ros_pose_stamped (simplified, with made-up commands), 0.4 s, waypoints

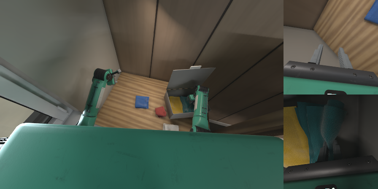R 568 -459 878, 0 -5 -100, 14 -99 5, 13. L 635 250 1106, 57 -8 -82, -80 -24 -54, 42. Base. Head 3 58. Camera 124 3 1703, 53 3 -85, 5 -100 0
right_pose: {position: {x: 0.5683, y: -0.4589, z: 0.8779}, orientation: {x: 0.997, y: 0.072, z: -0.003, w: 0.023}}
right_gripper: {position: 0.0129}
left_pose: {position: {x: 0.6351, y: 0.2500, z: 1.1062}, orientation: {x: -0.742, y: 0.598, z: -0.260, w: 0.157}}
left_gripper: {position: 0.0419}
base: {forward: 0.0000, left: 0.0000, turn_left: 0.000}
head: {pan: 0.052, tilt: 1.012}

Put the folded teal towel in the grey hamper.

right_pose: {position: {x: 0.5702, y: -0.4662, z: 0.8686}, orientation: {x: 0.996, y: 0.072, z: 0.001, w: 0.061}}
right_gripper: {position: 0.0082}
left_pose: {position: {x: 0.6352, y: 0.2498, z: 1.1061}, orientation: {x: -0.742, y: 0.598, z: -0.260, w: 0.157}}
head: {pan: 0.050, tilt: 1.011}
